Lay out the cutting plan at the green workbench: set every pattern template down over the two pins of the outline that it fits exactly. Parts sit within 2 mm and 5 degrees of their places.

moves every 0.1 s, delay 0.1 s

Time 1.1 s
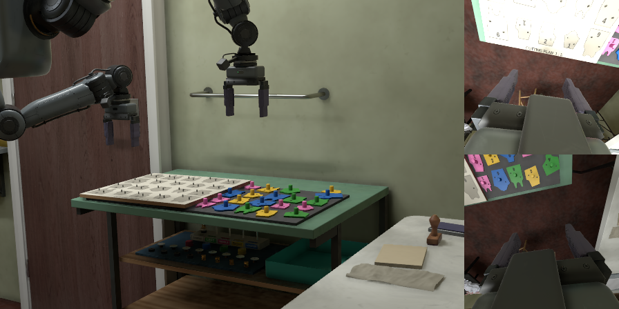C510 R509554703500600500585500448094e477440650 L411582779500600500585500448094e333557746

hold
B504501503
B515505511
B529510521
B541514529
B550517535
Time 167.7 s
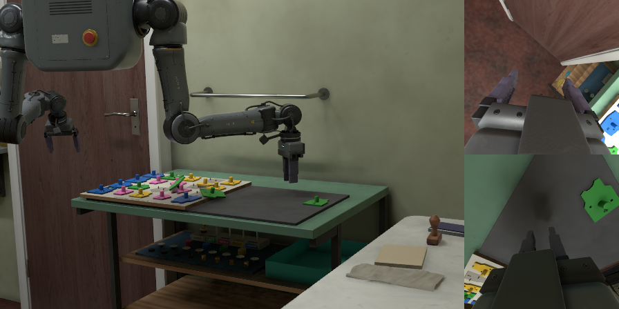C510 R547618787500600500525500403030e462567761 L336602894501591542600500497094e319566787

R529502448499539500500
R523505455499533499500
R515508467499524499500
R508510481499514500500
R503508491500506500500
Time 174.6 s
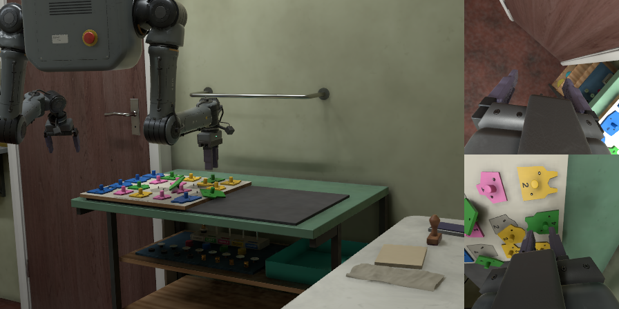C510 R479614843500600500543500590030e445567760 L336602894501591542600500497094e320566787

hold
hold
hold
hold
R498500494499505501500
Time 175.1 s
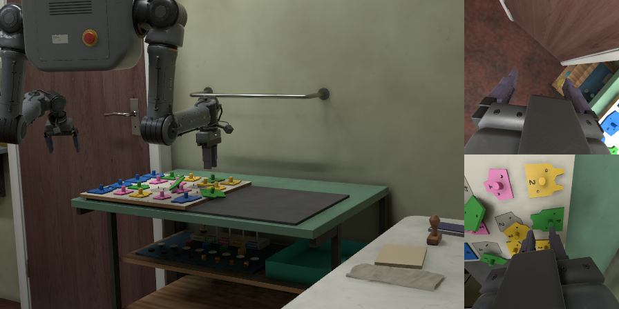C510 R478613841500600500543500590030e444567758 L336602894501591542600500497094e320566787

R497501487498512501500
R495507481496522502500
R495512478494530504500
R494510475494531505500
R493506475495527504500
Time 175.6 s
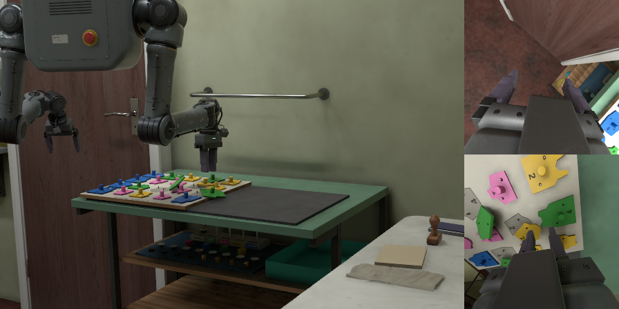C510 R476616833496600495568507573030e441566754 L336602893501591542600500497094e320566787

R494503480497519503500
R497501488499512502500
R499500495499506501500
hold
hold
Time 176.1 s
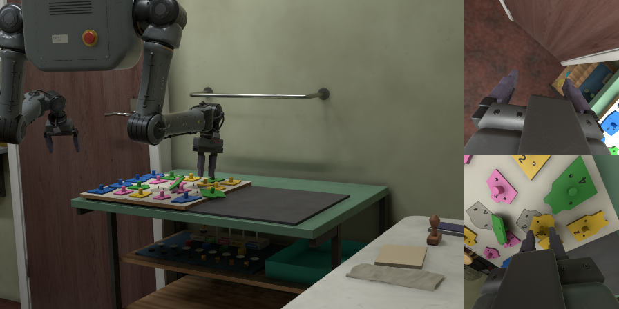C510 R474618824488599492587514547030e435565750 L336602894501591542600500497094e320566787

hold
R499508500
R499515499500500500470
R499513499
R499507499
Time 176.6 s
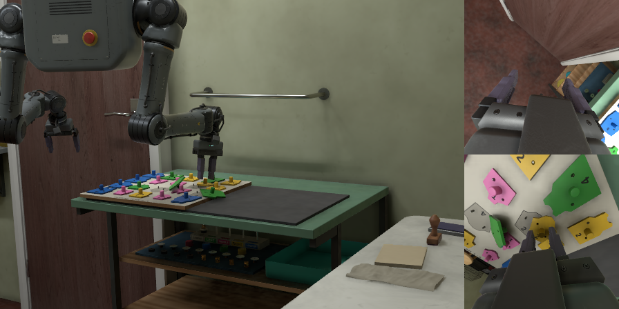C510 R474621824488599492587514547030e436565750 L336602894501591542600500497094e320566787

hold
hold
hold
hold
hold
R500496500
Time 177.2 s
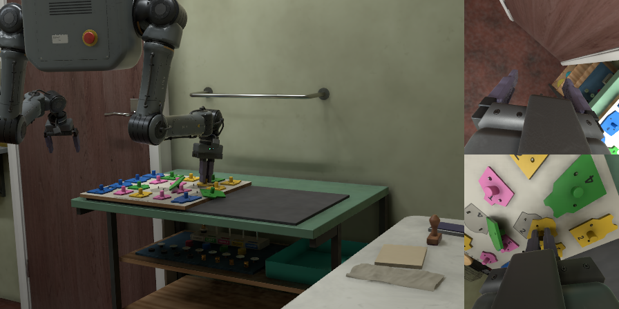C510 R474623824488599492587514547012e436565749 L336602894501591542600500497094e320566787

R498493500501501499500
R492491500502508496500
R486491499504515493500
R484496498504516493500
R485502499503514494500
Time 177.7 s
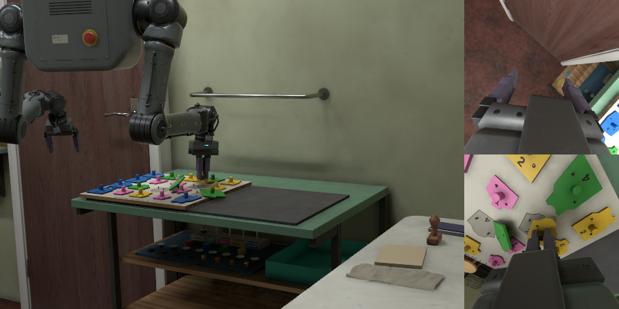C510 R470619824494600496593507537012e438564743 L336602894501591542600500497094e320566787

R490504500502510496500
R495504500501505498500
R498503500
hold
hold
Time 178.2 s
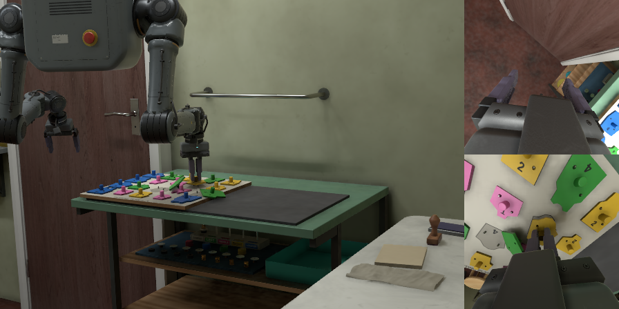C510 R466621823500600500598500522012e446563735 L336602894501591542600500497094e320566787

hold
R500501500500501500500
R500502500
R500504500
R500505500
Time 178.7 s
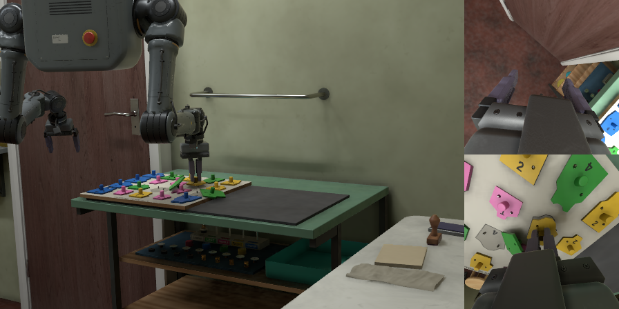C510 R466622823500600500598500521012e446563735 L336602894501591542600500497094e320566787

R500506501
R500506501
hold
hold
R500500500500500500518
hold
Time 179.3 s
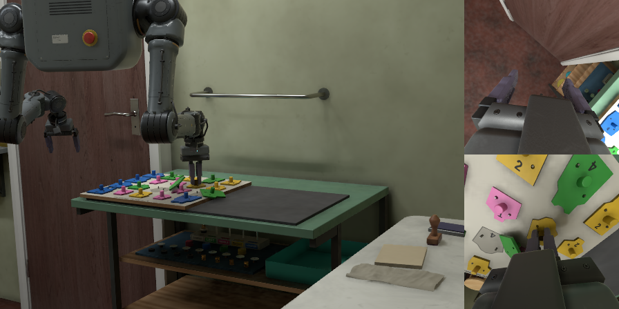C510 R466624823500600500598500521012e446563735 L336602894501591542600500497094e320566787

hold
hold
hold
hold
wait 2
R500492499
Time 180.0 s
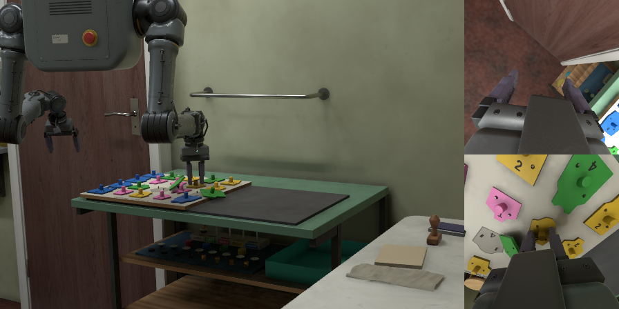C510 R466624823500600500598500521030e446563735 L336602894501591542600500497094e320566787

R500483499
R500481500
R500485500
R500491500
hold
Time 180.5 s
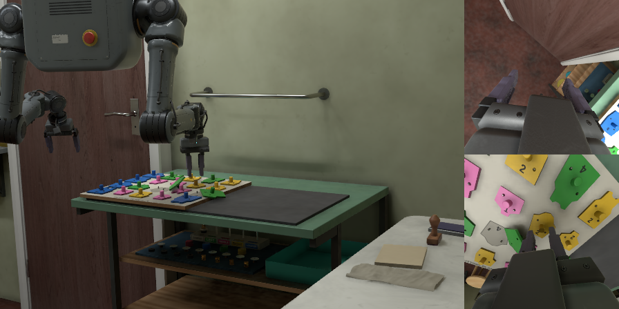C510 R466616823500600500598500521030e445563735 L336602894501591542600500497094e320566787

hold
hold
B499498500
B497492500
B494482500
R502500499 B491472500
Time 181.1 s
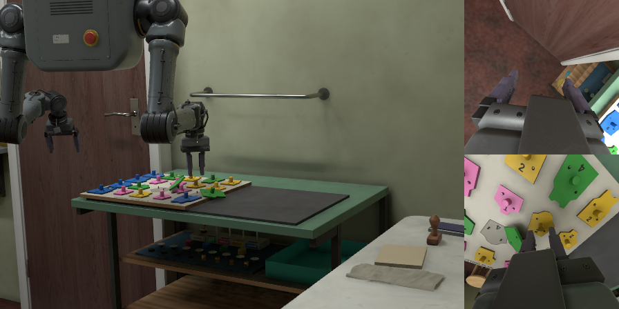C510 R467616822500600500598500521030e447563734 L337602893501590543600500497094e321566787

B488463501
B485455501
B483448501
B481443501
B480440501
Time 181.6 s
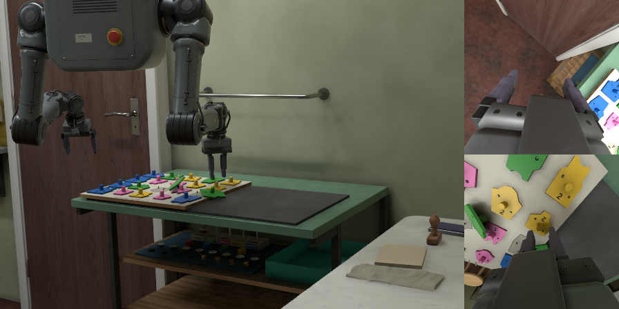C510 R488616809500600500598500521030e466563722 L358602879501591542600500497094e340566775

B480438501
B480437501
B479437501
B480439500
B481442500
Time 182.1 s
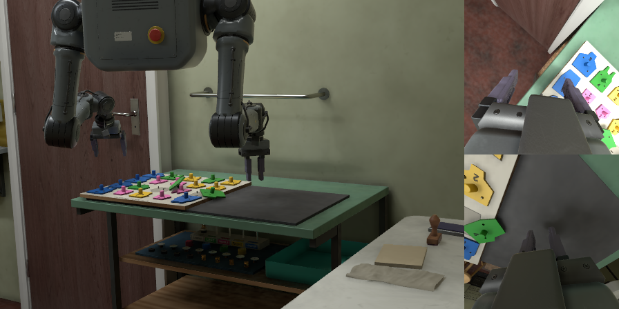C510 R519616790500600500598500522030e497563704 L389602860501591542600500498094e370566756

B483447501
B485454501
B487461501
B490469500
B493478500
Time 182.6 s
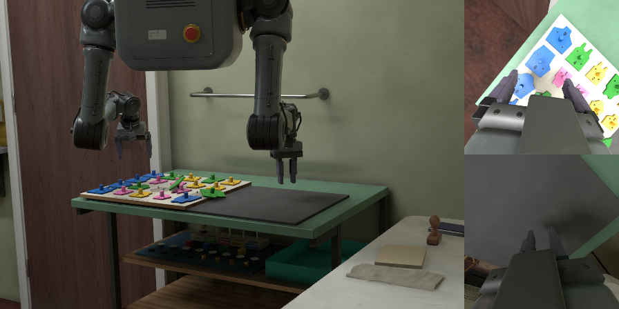C510 R543616776500600500598500522030e521563689 L412602845501591542600500498094e395566740

B496488500
hold
hold
hold
hold
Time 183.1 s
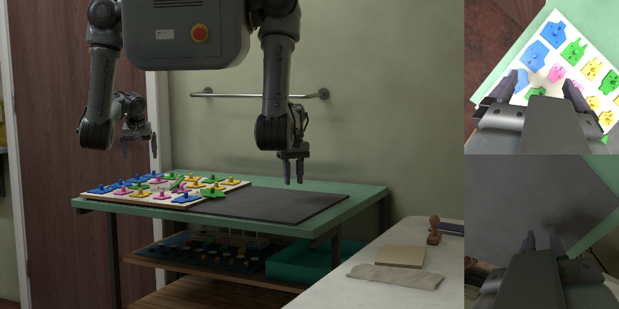C510 R546616774500600500598500522030e527563685 L416602843501590543600500498094e400566737

hold
hold
hold
R492500502500502501500
R482500504500505502500
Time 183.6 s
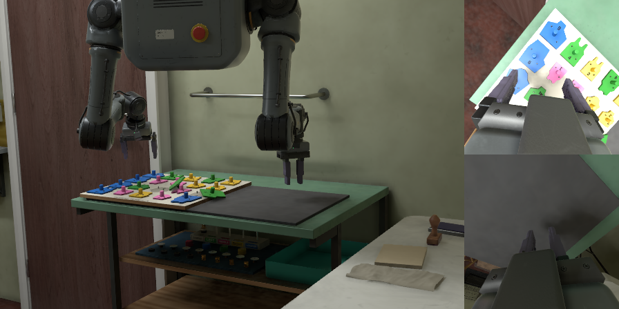C510 R546616774500600500598500522030e527563685 L416602843501591542600500498094e401566737

R467500507500509504500
R454500509500512505500
R446500512501514506500
R444500513502515507500
R442500513502515507500
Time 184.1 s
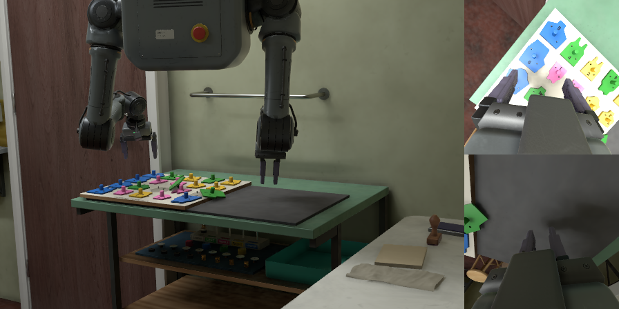C510 R524616778492600501600508501030e527563687 L416602843501591542600500498094e401566737

R442499513502515507500
R443499513502515507500
R444500513503515507500
R450502511503514505500
R460503509502511504500
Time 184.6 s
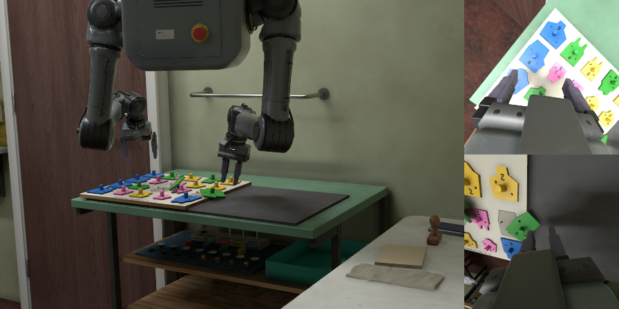C510 R492616785481598509594521474030e526565692 L416602843501591542600500498094e401566737

R475504507502507503500
R485505504502504502500
R494504501
R499501500500500501500
hold
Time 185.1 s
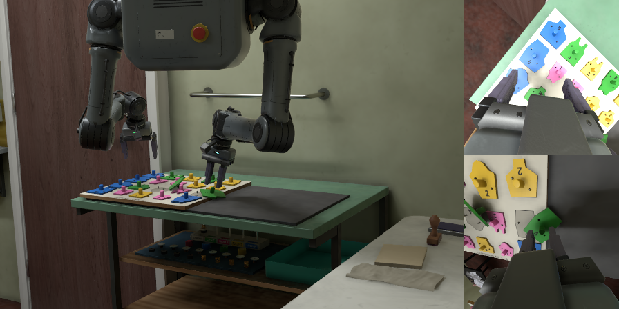C510 R482618787479597514590525465030e527565695 L416602843501591542600500498094e401566737

R500500500
R499502500
R499508502
R498514503500500500470
R498512502
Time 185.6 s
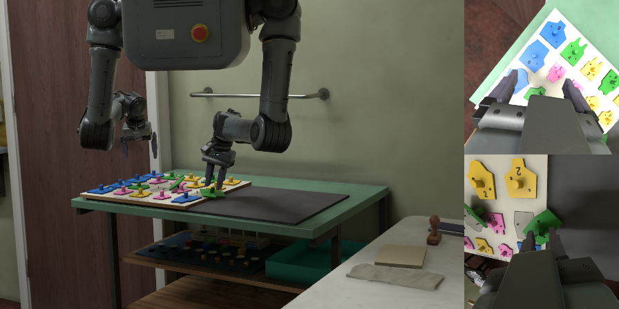C510 R482621787478597513590525465030e525565695 L416602843501591542600500498094e401566737

R499507501
hold
R500501500
hold
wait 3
R499498500
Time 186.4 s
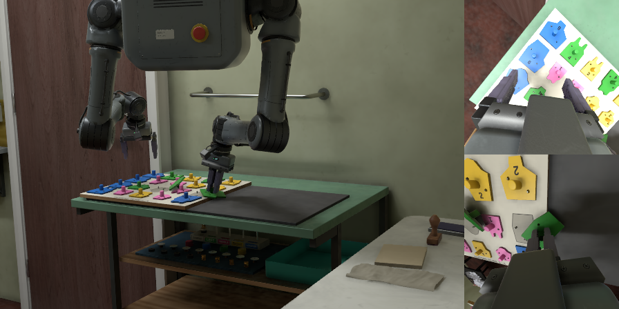C510 R481623788478597513590525465012e523565695 L416602843501591542600500498094e401566737

R499495500500499499500
R497491501499492497500
R494489503497483495500
R489491505496476493500
R486495506497472492500
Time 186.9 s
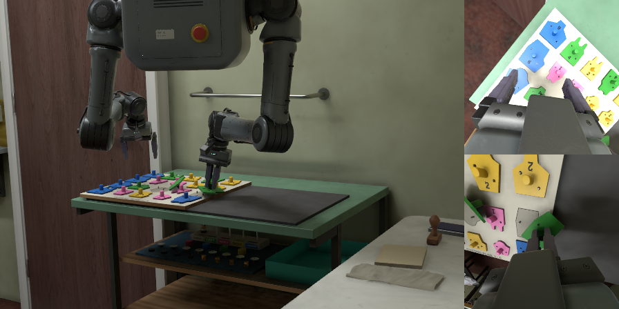C510 R479620788482598507596519481012e526566700 L416602843501591542600500498094e401566737

R485499506498471491500
R486501506499472491500
R489502506500475492500
R491503505500479493500
R494504503500487496500
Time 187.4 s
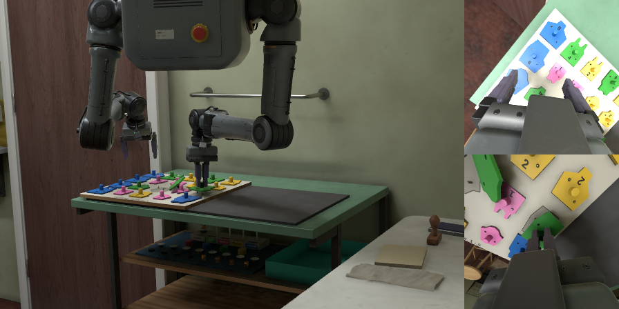C510 R472620792497600500595503531012e527567717 L416602843501591543600500498094e401566737

R497503502500495499500
R499502500
R500501500
hold
hold
R500501500
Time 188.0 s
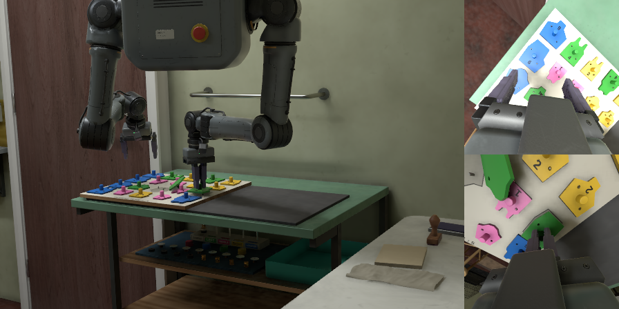C510 R471621792500600500592500538012e527567721 L416602843501591542600500498094e401566737

R500502500
R500503500
R500505500
R500506500
R500505500
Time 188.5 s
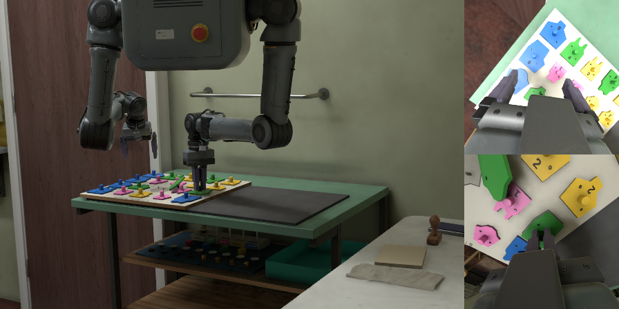C510 R471623792500600500592500538012e527567721 L416602843501591542600500498094e401566737

hold
hold
R500500500
hold
R500500500500501500518
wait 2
